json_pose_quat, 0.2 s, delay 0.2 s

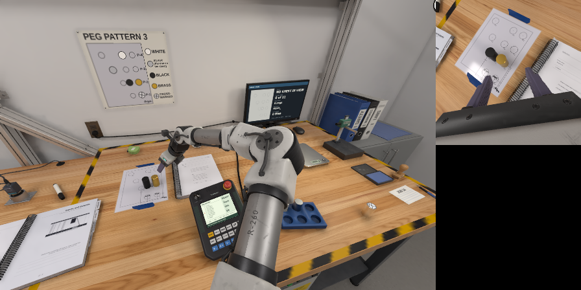R 891 11 1014, 39 42 -82, 71 -71 -2, 65. Base. Head -18 32. Camera 255 -28 1490, 81 -26 -53, -31 -95 0
{"arm": {"position": [0.891, 0.011, 1.014], "rotation": [0.124, -0.882, -0.363, -0.274], "gripper": 0.065}, "base": [0.000, 0.000, 0.000], "head": [-0.313, 0.559]}

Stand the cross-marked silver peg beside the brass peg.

{"arm": {"position": [0.842, -0.083, 1.037], "rotation": [0.092, -0.920, -0.254, -0.284]}}
